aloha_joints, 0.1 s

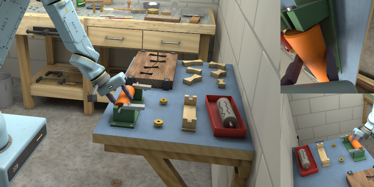R joints -22 21 12 136 -118 27 42, 460 188 37, 58 2 -82, -82 0 -58, 47. Torso joints 460. Camera 683 -867 571, -12 90 -42, 99 15 3
[-0.387, 0.370, 0.212, 2.375, -2.065, 0.465, 0.740, 0.65, 0.460]

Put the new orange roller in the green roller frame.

[-0.382, 0.373, 0.218, 2.378, -2.087, 0.472, 0.759, 0.52, 0.460]
